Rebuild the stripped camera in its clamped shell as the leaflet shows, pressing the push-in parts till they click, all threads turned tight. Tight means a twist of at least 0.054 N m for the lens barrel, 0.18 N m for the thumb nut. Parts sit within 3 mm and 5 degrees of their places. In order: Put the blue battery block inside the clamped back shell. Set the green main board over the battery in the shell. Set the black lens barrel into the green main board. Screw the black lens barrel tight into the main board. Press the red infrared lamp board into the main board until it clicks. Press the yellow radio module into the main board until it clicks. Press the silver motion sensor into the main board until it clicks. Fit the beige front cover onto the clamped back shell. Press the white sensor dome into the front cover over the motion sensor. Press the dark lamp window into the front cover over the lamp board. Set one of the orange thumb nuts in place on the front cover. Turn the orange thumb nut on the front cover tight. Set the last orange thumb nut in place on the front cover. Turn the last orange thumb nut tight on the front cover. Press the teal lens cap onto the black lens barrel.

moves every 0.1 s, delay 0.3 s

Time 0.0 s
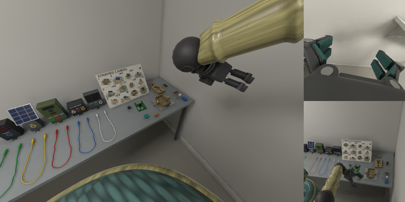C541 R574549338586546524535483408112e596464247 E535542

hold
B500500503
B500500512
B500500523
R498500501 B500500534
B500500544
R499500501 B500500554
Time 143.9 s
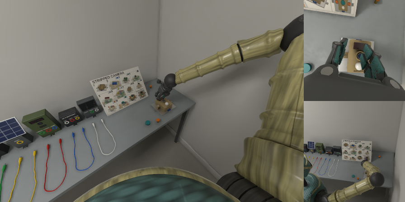C541 R517631411481589542591500542048e615511341 E486542

R496504466488514497500
R496504466488514498500
R495503466488514499500
R495503466488514499500
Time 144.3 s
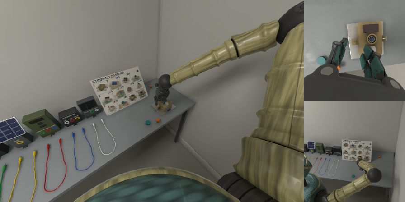C541 R515633397493595530598500521048e608506342 E486542

R495504467488513499500
R495509470489512500500
R496514474490511501500
R498518484494507501500
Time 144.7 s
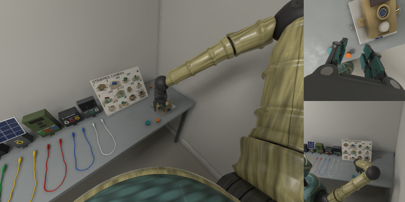C541 R513634382500599513600500500048e604504343 E486542

R499519494
R499514499
R499508500
R500503500
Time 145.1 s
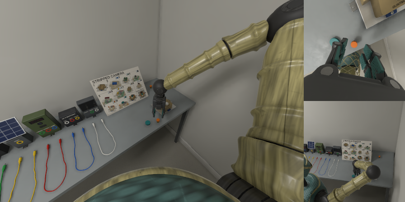C541 R512640372500600500599500485048e602507346 E486542

hold
hold
hold
R500505500
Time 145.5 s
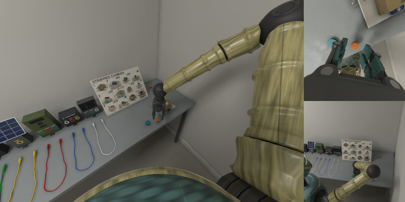C541 R511644371500600500599500485048e600508348 E486542

R500511499
R500516499
R500518500
R500514500
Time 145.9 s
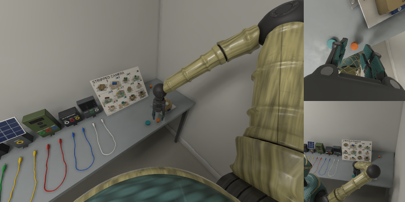C541 R511645372500600500599500485048e600509349 E486542

R500508500
R499504499
hold
hold
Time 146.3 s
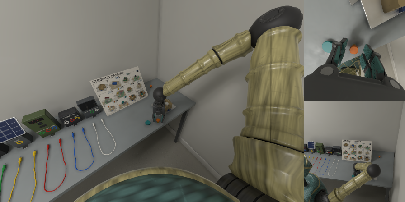C541 R512652371500600500599500485048e597512352 E486542

hold
hold
R499499499500500500464
hold
hold
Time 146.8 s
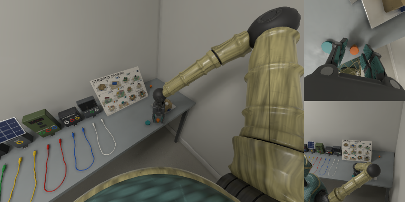C541 R511653371500600500599500485048e597512352 E486542

hold
hold
R500500500
R500499500
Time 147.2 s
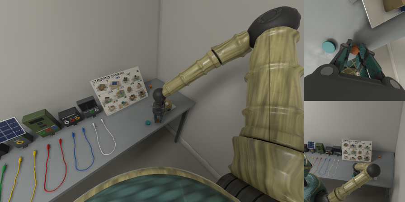C541 R511653371500600500599500485022e597512352 E486542

R500492500
R500483500
R500468499e515489486
R500458501500498500500
R500461505500492500500
R500472510500487499500
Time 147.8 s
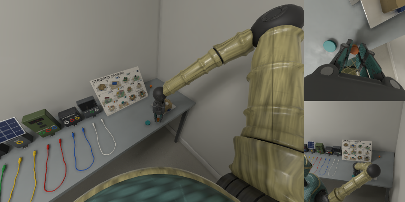C541 R511649371500600500599500485022e598510351 E486542

R500485514499484499500
R500495515499482500500
R501498514500482500500
R501498513501482500500
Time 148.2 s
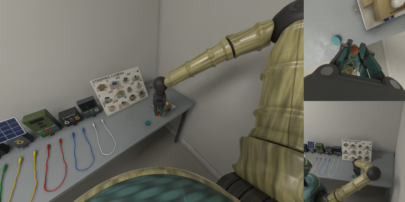C541 R512633374500600501600500496022e605506344 E486542

R500497514501482500500
R500498514500482500500
R500499514500482500500
R500498514500482500500
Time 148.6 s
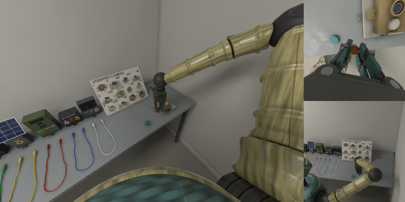C541 R512632380500600500597500523022e608510345 E486542

R500497514501482500500
R501498513500483500500
R501498513500483500500
R501497514500482500500
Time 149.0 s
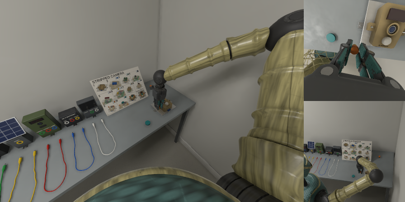C541 R512631386500600500587500549022e609514347 E486542

R501498513500482500500
R500498513501482500500
R500498514501482500500
R500497514500482500500
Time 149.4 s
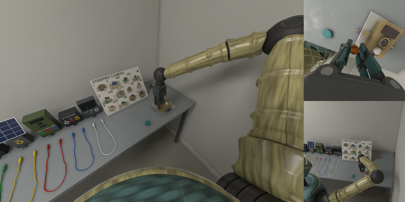C541 R513630392500600500570500571022e610517348 E486542

R500498513500482500500
R500498514500483500500
R501497513500483500500
R501499513501483500500
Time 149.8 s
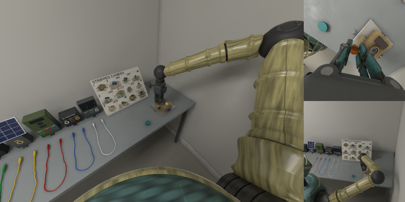C541 R513629398500600500548500588022e611520350 E486542

R500507510501487500500
R500515506500492500500
R500517502
R500514500
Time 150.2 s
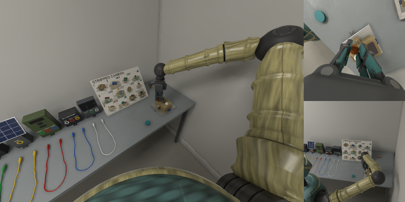C541 R514629404500600500523500597022e611524352 E486542

R499509499
R499507499
R499505500
hold
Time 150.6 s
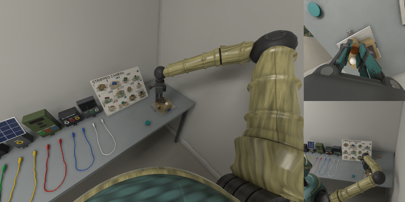C541 R514635406500600500515500599022e610527354 E486542

hold
hold
hold
hold
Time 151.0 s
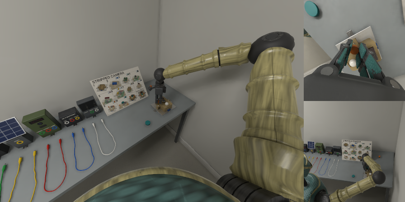C541 R513637406500600500516500599022e609528355 E486542

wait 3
R499503499500499500500
R499507499
R500508500
R500506500
R499506499
R499506499
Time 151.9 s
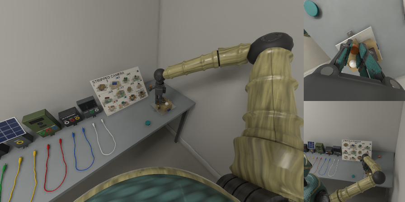C541 R513639406500600500515500599022e609528355 E486542

R500506500
R500506500
hold
hold
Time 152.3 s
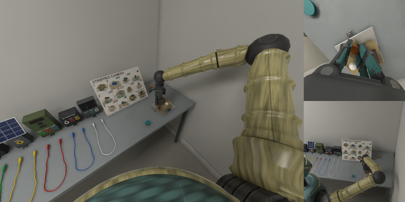C541 R513642406500600500515500599022e609530356 E486542

R499503500500522500500
R499503500500543500500
R499503500500550500500
R500503500500550500500
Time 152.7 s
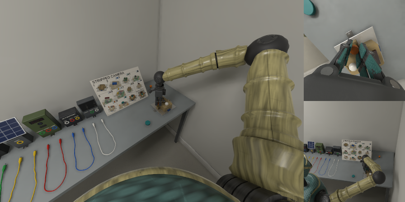C541 R513643406500600500515500599021e609530356 E486542

R500503500500551500500
R500503500500551500500
R500502500499551500500
R500502500499551500500
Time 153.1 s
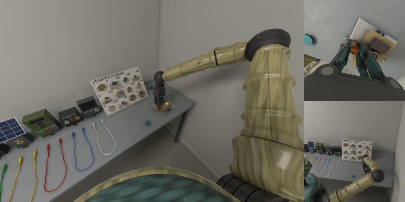C541 R513643406500600500575500566021e605525356 E486542

R500502499500551500500
R500502499500551500500
R500502499500551500500
R500502499500551500500
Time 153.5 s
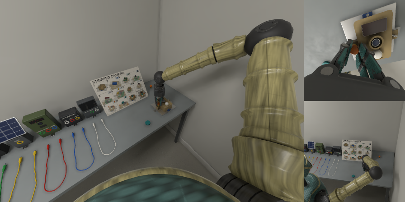C541 R513643406500600500600500496021e600519355 E486542

R500502499500551500500
R500502499499551500500
R500502499499551500500
R500502499500551499500
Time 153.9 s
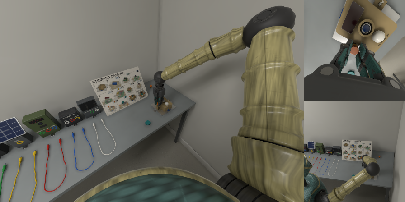C541 R513643406500600500569500427021e593511353 E486542

R500502498499551499500
R500502498499547499500
R500502498499530499500
hold
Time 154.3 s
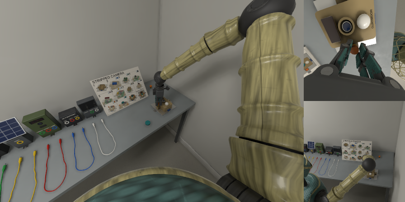C541 R513643406499600501499501400021e582502351 E486542

hold
hold
R500502498500500500510
hold
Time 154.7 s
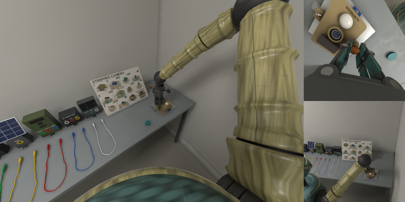C541 R514643406500600500455500411021e574497349 E486542

hold
R500500500
R500499500499488500500
R500499500500466500500
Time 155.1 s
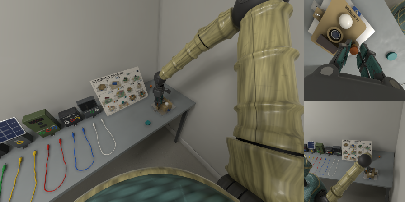C541 R514643406500600501455501411026e574497349 E486542

R500500500500451500500
R500500500500445500500
R500500500500445500500
R499500500500446500500
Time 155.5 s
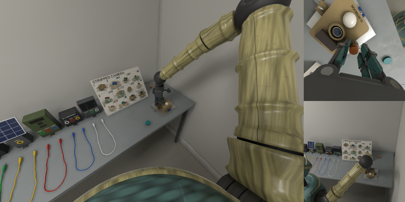C541 R514643406500600500477500403032e579500351 E486542

R499500500500446500500
R500500500500445500500
R500500500500446501500
R500500500500448501500
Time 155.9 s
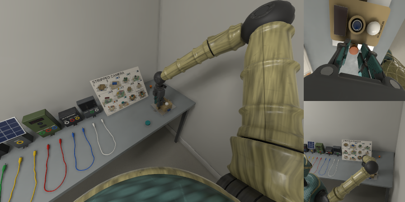C541 R514643406500600500557500418032e591510353 E486542

R500500500500448500500
R499500500500448500500
R499499500500448500500
R500500499500448500500
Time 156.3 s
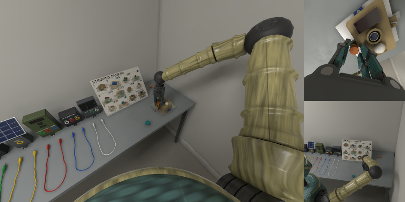C541 R514643406500600500597500476032e600519355 E486542

R500500499500448500500
R500500500500448500500
R499500500500449500500
R500500500500449500500
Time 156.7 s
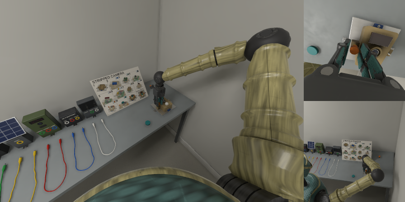C541 R514643406500600500585500553032e605526356 E486542

R499500499500448500500
R499499500500448500500
R500499500500448500500
R500500500500448500500
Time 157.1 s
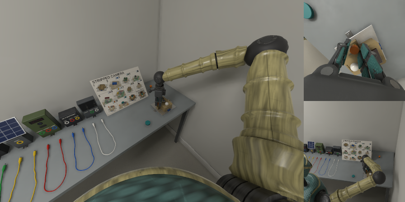C541 R514643406500600500512500599032e609531356 E486542

R500500500500449500500
R499500500500449500500
R499500499500450500500
R500500499500450500500
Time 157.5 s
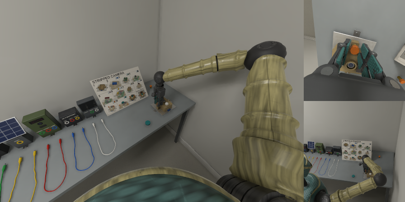C541 R514643406500600500437500578032e612536357 E486542

R500499500500450500500
R500500500500451500500
R499500500500451500500
R499500500500457500500
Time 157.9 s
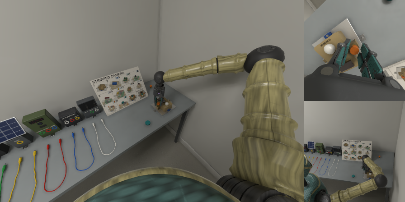C541 R514643406500600500401500512032e614540357 E486542

R500500500500475500500
hold
hold
R499499499501500500484
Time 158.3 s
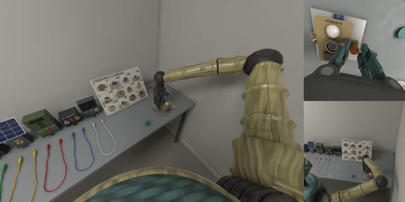C541 R513643406500600500417500444032e615542357 E486542

hold
hold
R500500500
R500500500500501500500
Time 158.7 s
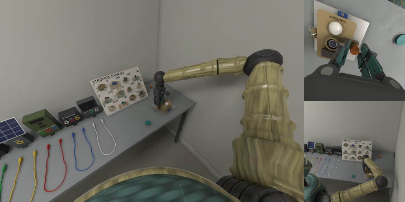C541 R514643406500600500421500438032e615543357 E486542

R500500500499515500492
R500500500499535500500
R500500500500547500500e498496500
R500500500500549500500
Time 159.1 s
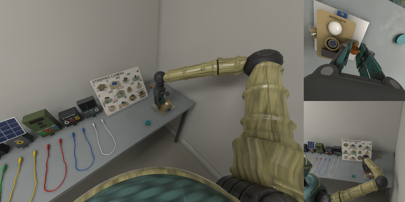C541 R513643406500600500419500441022e615543357 E486542

R500500500500550500500
R500500500500551500500
R500500500500552500500
R500500500500552500500
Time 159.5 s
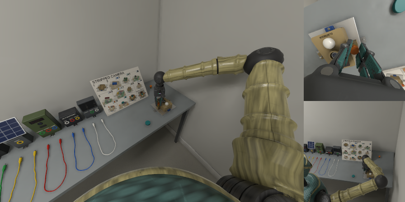C541 R513643406500600500400500497022e614541357 E486542

R500500500500551500500
R500500500500552500500
R500500500500552500500
R500500499500552500500
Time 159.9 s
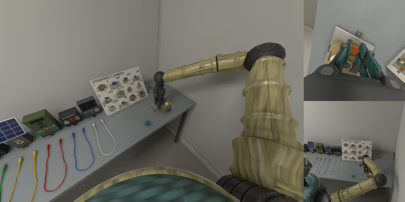C541 R513643406500600500434500575022e612537357 E486542

R500501499500552500500e490483498
R500501499500552500500e483474497
R500501499500552500500
R500501499500552500500
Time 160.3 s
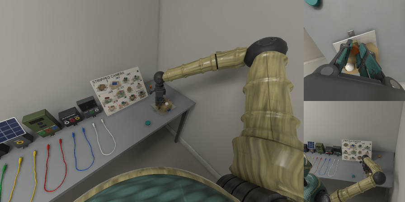C541 R513643406500600500508500600022e609532356 E486542

R500501499499551500500e486483498
R500501499499552500500
R500501499500552500500
R500501499500552500500
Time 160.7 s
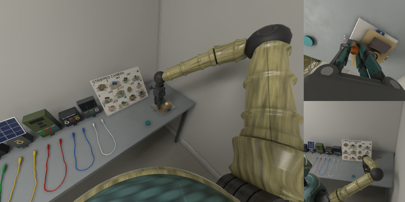C541 R514643406500600500570500572022e603523355 E486542

R500501499499553500500
R500501499499554500500
R500502499500555499500
R500502498500555499500e470477495
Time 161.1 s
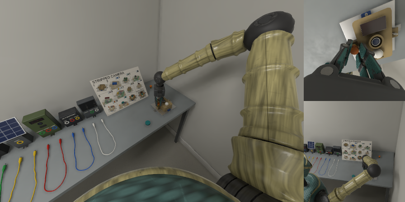C541 R513643406500600500600500490022e596515354 E486542

R500502498499554499500
R500502498499554499500
R500502498499555499500e463478494
R500502498499555499500
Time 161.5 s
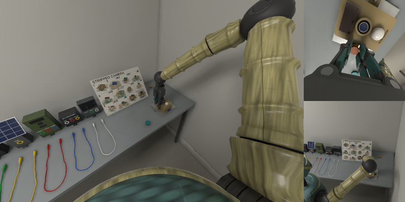C541 R514643406499600500559501419022e587506352 E486542

R500502498499554499500
R500502498499540499500
R500502498499518499500
hold
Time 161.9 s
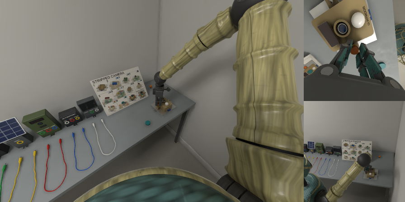C541 R514643406499600501480501402022e573496349 E486542

hold
R500502498499499499510
hold
hold
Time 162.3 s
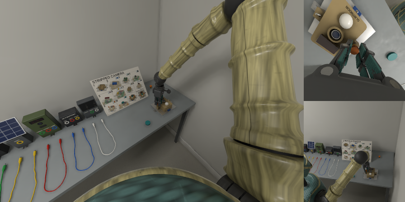C541 R513643406499600501455501411022e565493347 E486542

R500500500
R500500500500495500500
R499500500500475500500
R499500500500456500500
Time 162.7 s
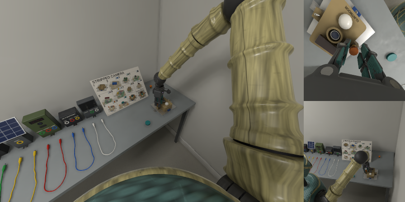C541 R514643406500600500456500410032e564493348 E486542

R500500500500448501500
R500500500500447501500
R500500500500447500500e530520506
R499500500500447500500
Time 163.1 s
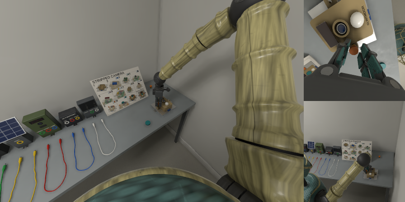C541 R514644406500600500490500401032e572497349 E486542

R499499500500447500500
R500500500500448500500
R500501500500447500500
R500500500500447500500
